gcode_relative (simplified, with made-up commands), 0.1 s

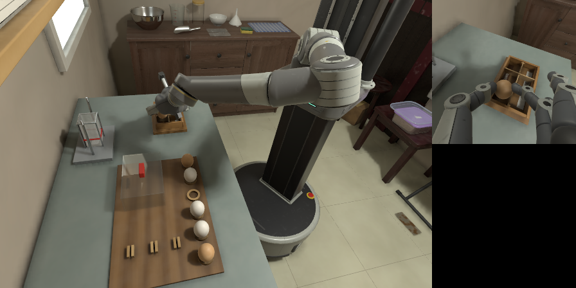R 501 -339 100, -13 -72 -68, -99 15 3, 28, tips 0 -26 176, 30 97 176, 0 25 178, -30 102 174. Base. Camera 940 376 676, -54 -50 -67, -73 68 7

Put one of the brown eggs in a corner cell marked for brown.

G91 G1 X0.4 Y0.4 Z-2.7 A0.0 B0.0 C0.0 S12.9
